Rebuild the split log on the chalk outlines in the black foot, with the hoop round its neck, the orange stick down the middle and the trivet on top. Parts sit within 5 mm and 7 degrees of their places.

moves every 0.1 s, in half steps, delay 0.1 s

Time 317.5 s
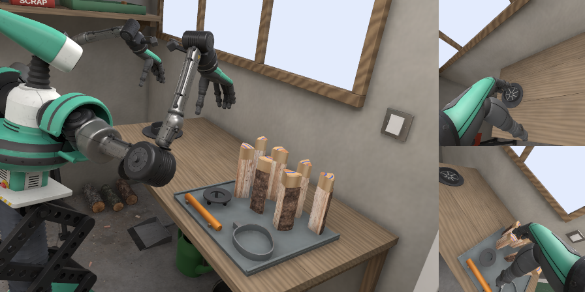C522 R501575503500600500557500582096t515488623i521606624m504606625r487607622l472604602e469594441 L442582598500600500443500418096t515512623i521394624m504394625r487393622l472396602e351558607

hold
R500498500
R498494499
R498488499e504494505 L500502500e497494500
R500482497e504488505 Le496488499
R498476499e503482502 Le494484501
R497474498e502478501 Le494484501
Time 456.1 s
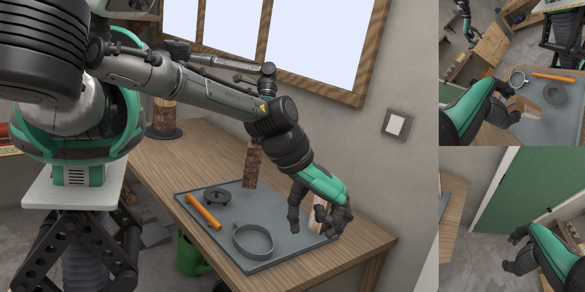C522 R549587380500600499600500504042t515518625i524575626m507575625r490540566l479539560e461513327 L539601520500600500493500600028t515476624i524433625m506433625r490457556l478459551e460548567

L459496566500414500500
L459498569499414502500
L459498569498414499500
L459498569500416500500
L459498566500416500500
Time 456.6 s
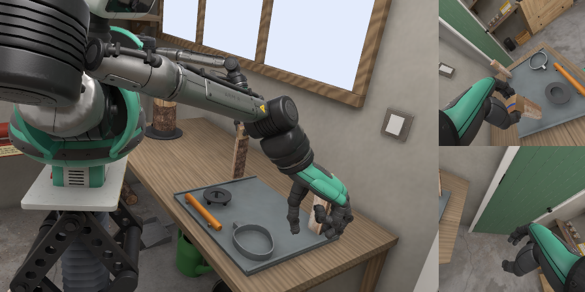C522 R549587380500600499600500504042t515518625i524575626m507575625r490540566l479539560e461513327 L528600538501600500427500568028t515476624i524433625m506433625r490457556l478459551e430548573

L459498566499414502500
L460498568499414502500
L460498568500414500500
L459500569500414500500e439500485
L459498569500414500500e451504486
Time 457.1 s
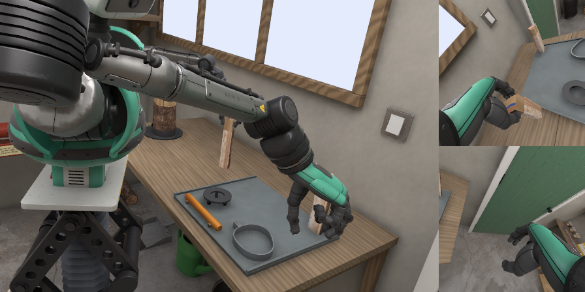C522 R549587380500600499600500504042t515518625i524575626m507575625r490540566l479539560e461513327 L518600555500600500400500501028t515476624i524433625m506433625r490457556l478459551e410548570

L460498568500412500500e464504488
L460498568500412500500
L459500569499414502500
L459498569499414502500
L459498569500412503500
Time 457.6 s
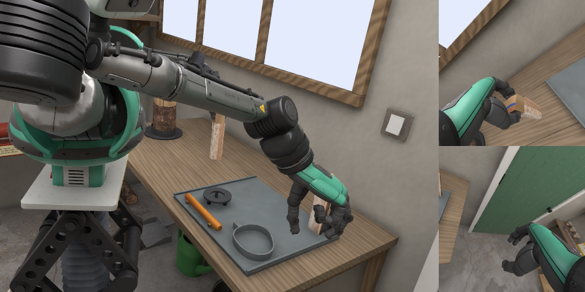C522 R549587380500600499600500504042t515518625i524575626m507575625r490540566l479539560e461513327 L508600572501600499426500432028t515476624i524433625m506433625r490457556l478459551e404548568

L462500569500412503500
L462500569500414503500e526504512
L460498568499414502500e532506511
L459498569499412502500e534504511
L459500566500414503500e541500512
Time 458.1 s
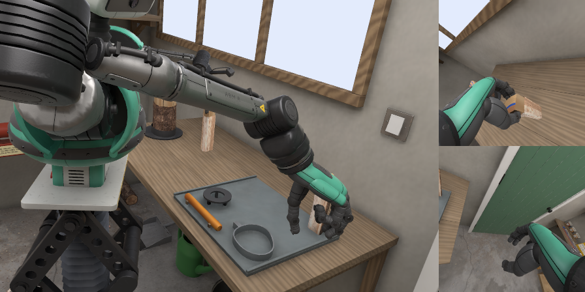C522 R549587380500600499600500504042t515518625i524575626m507575625r490540566l479539560e461512327 L498600590501600500493500400028t515476624i524433625m506433625r490457556l478459551e409548570

L458500561500416503500e537502510
L459498552499422502500
L465498537499440502500
L473498520500460503500
L485498507500480503500
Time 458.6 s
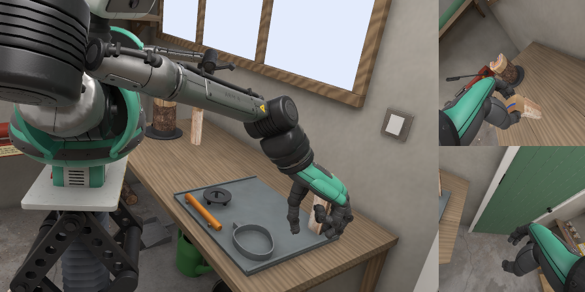C522 R549587380500600499600500504042t515518625i524575626m507575625r490540566l479539560e461513327 L489600602501600500549500413028t515476624i524433625m506433625r490457556l478459551e416548571

hold
hold
L500500500500500500500
hold
B499502502
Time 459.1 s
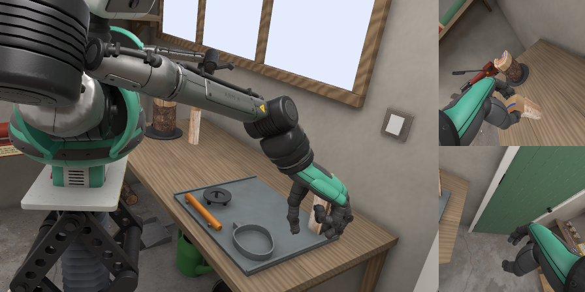C522 R549587380500600499600500504042t515518625i524575626m507575625r490540566l479539560e461513327 L488600602500600500552500414028t515476624i524433625m506433625r490457556l478459551e416548571

B497508507
B494515514
B491523522
B488530529
B486537535
